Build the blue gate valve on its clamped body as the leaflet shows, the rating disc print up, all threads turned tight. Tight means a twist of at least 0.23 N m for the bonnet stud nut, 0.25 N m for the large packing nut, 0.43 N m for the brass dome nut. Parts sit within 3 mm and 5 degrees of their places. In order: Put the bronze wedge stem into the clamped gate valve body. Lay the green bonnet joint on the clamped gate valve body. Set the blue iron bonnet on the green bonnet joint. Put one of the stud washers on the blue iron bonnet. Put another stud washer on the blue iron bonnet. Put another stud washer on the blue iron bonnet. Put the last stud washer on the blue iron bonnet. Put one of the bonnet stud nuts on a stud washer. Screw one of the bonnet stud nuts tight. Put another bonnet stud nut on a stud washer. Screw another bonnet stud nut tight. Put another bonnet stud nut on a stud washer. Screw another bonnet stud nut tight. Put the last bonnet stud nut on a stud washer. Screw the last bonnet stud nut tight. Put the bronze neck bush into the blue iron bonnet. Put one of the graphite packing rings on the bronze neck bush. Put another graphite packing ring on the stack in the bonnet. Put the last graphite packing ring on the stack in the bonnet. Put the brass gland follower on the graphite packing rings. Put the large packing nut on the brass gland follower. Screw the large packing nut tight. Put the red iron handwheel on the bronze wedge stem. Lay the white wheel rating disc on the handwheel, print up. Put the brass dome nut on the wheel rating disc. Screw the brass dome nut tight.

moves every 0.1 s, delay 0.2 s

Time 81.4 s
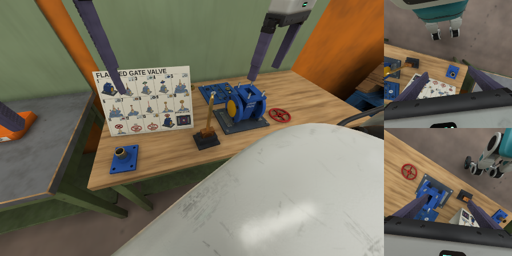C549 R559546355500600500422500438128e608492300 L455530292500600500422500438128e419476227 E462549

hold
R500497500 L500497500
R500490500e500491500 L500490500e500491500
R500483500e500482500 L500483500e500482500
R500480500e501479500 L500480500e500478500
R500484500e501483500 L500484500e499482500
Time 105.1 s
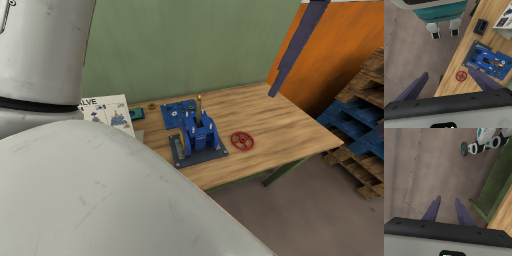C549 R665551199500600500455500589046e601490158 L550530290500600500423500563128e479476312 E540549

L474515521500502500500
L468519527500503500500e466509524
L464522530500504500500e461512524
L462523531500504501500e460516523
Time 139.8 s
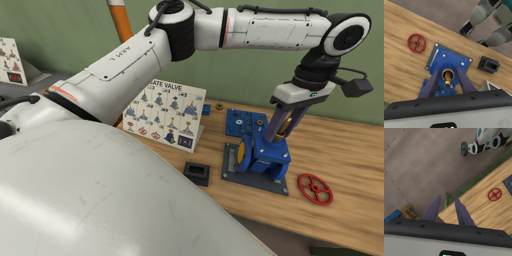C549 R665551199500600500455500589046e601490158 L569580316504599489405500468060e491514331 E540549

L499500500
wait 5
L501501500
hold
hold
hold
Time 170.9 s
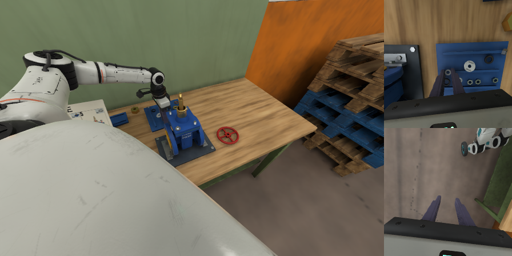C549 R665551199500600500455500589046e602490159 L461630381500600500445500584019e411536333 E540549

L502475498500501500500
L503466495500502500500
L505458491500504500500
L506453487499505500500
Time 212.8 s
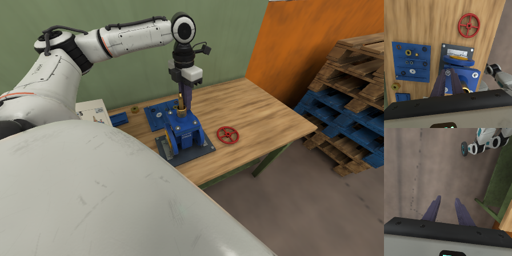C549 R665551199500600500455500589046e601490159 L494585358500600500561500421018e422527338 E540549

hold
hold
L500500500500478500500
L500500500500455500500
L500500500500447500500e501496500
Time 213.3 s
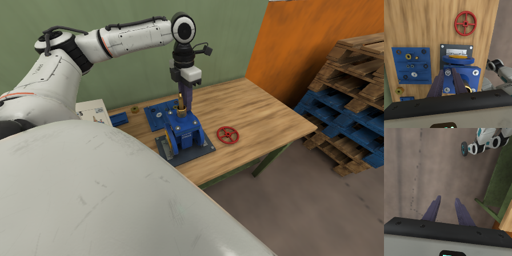C549 R665551199500600500455500589046e601490159 L494585358500600500558500419026e422528338 E540549

L499500500500447500500
L500500500501446500500
L500500500500446501500
L500500500500447500500
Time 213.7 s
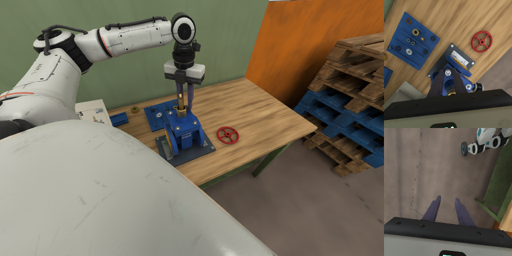C549 R665551199500600500455500589046e601490159 L494585358500600500597500478026e422527338 E540549

L500500500500447500500
L500500500500446500500e501497500
L500500500500446500500
L500500500501447500500
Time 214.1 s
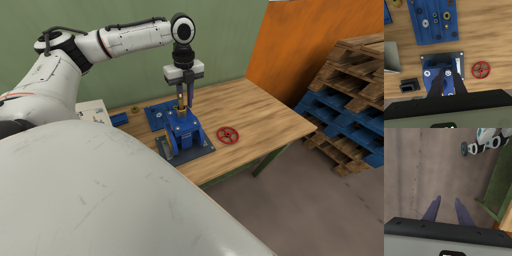C549 R665551199500600500455500589046e602490159 L494585358500600500584500555026e422528338 E540549

L500500500500447501500
L500500500500446500500e501497500
L500500500500446500500
L500500500500447500500
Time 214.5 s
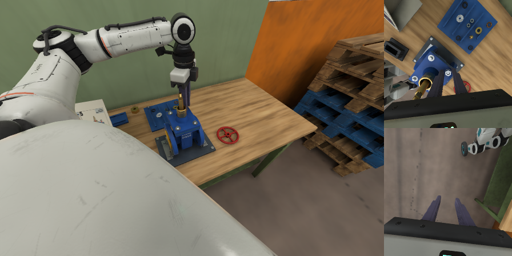C549 R665551199500600500455500589046e602490159 L494585358500600500518500598026e422527338 E540549

L500500500500447500500
L500500500500446500500e501497500
L500500500500446500500
L500500500500447500500
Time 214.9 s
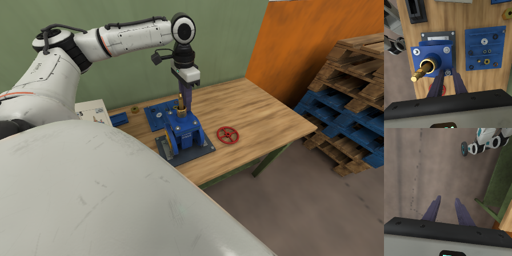C549 R665551199500600500455500589046e602490159 L494585358500600500442500581026e422527338 E540549

L500500500500447500500
L500500500500446500500
L500500500500446500500e501497500
L500500500500447500500
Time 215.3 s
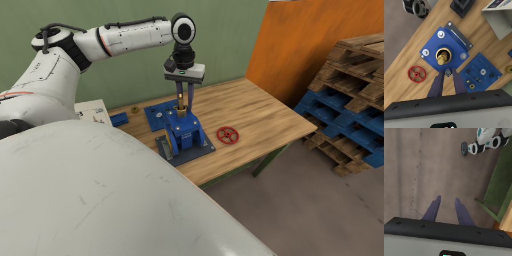C549 R665551199500600500455500589046e601490159 L494585358500600500401500514026e422526338 E540549

L500499500500447500500
L500500500500446500500
L500500500500450500500e501498500
L500500500500469500500
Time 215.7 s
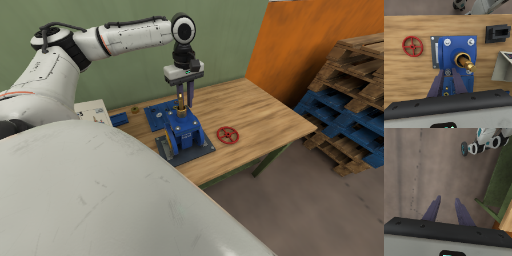C549 R665551199500600500455500589046e602490159 L494585358500600500421500438026e422526338 E540549

L500500500500489500500
hold
L500500500500500500486
hold
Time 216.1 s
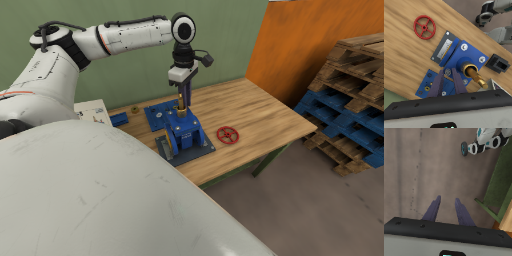C549 R665551199500600500455500589046e601490159 L494585358500600500459499409026e422525338 E540549

hold
hold
hold
hold
L500500500500504500500
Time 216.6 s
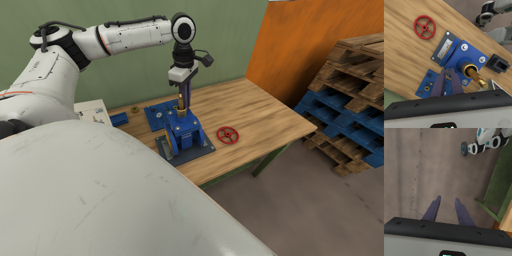C549 R665551199500600500455500589046e601490159 L494585358500600499459499409017e422525338 E540549

L500500500500523500495
L500500500500543500500
L500500500500551500500e500500500
L500500500500553500500
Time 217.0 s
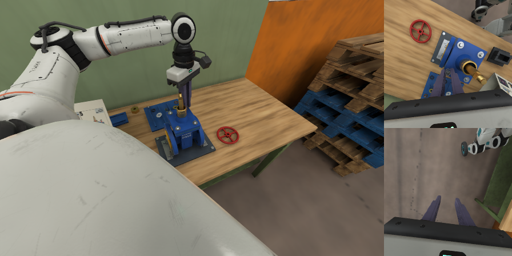C549 R665551199500600500455500589046e602490159 L494585358500600500439500421016e422525338 E540549

L500500500500554500500
L500500500500554500500
L500500500499553500500e500499500
L500500500499553500500
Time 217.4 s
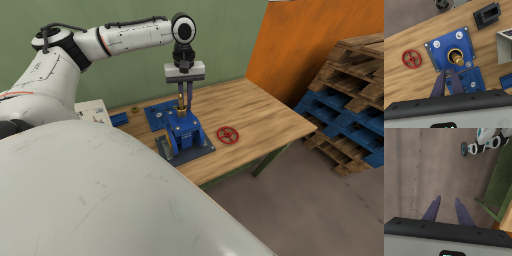C549 R665551199500600500455500589046e601490159 L494585358499600500401500489016e422526338 E540549

L499500500500553500500
L499500500500554500500
L499500500500554500500e501498500
L499500500500553500500
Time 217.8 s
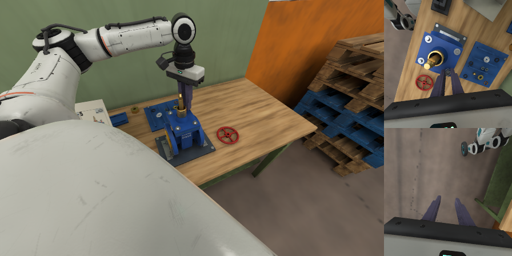C549 R665551199500600500455500589046e601490158 L494585358500600500423500564016e422527338 E540549

L499500500500553500500
L499500500500554500500
L499500500500554500500
L499500500500553500500e501498500
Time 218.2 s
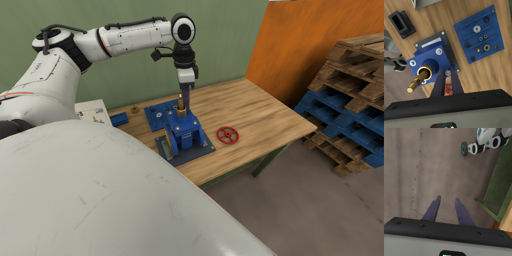C549 R665551199500600500455500589046e601490158 L494585358500600500492500600016e422527338 E540549

L499500500500553500500
L499500500500553500500
L499500500500554501500
L499500500500554501500
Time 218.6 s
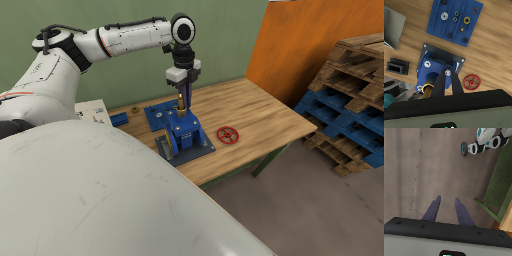C549 R665551199500600500455500589046e601490159 L494585358500600500567500575016e422527338 E540549

L499500500499553500500e501498500
L499500500499553500500
L499500500500554500500
L500500500500554500500
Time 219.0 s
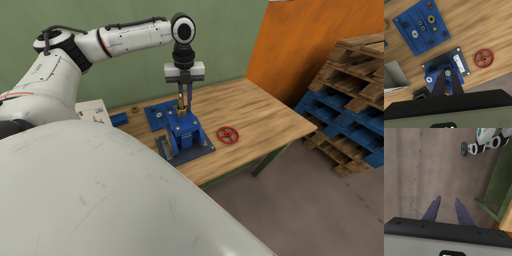C549 R665551199500600500455500589046e601490159 L494585358500600500600500504016e422527338 E540549

L500500500500553500500
L500500500500550500510e500500500
L500500500500531500500
L500500500500511500500
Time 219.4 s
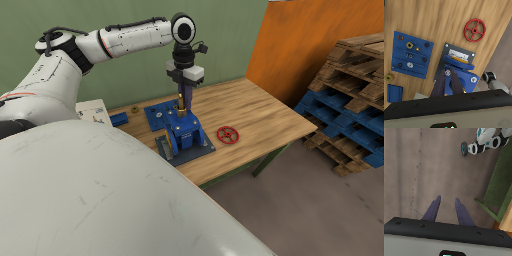C549 R665550199500600500455500589046e601490159 L494585358500600500572500431016e422528338 E540549

hold
hold
L500500500
hold
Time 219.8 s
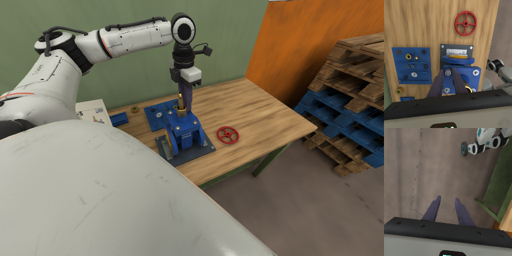C549 R665551199500600500455500589046e601490159 L494585358500600500558500419026e422528338 E540549

hold
L500500500500478500500
L500500500500455500500
L500500500500447500500e501496500
L500500500500447500500
L500500500500446500500
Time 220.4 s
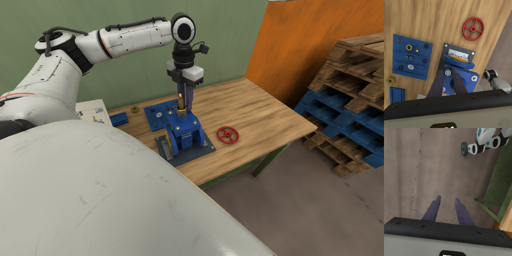C549 R665551199500600500455500589046e601490159 L494585358500600500581500442026e422528338 E540549

L500500500500446500500
L500500500500447500500
L500500500500447500500e501497500
L500500500500446501500
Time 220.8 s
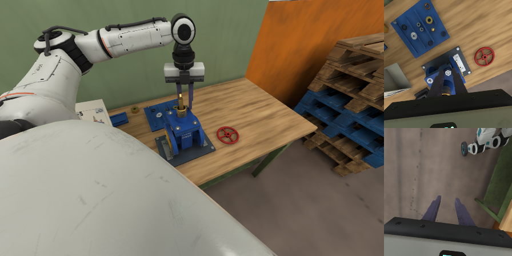C549 R665551199500600500455500589046e602490158 L494585358500600500598500518026e422528338 E540549

L500499500500446501500
L500500500500447500500
L500500500501447500500
L500500500501446500500e501497500
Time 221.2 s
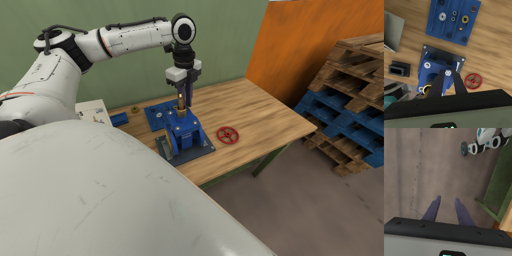C549 R665551199500600500455500589046e601490159 L494585358499600499555501584026e422527338 E540549

L500500500500446500500
L500500500500447500500
L500501500500447500500
L500500500500447500500e501497500
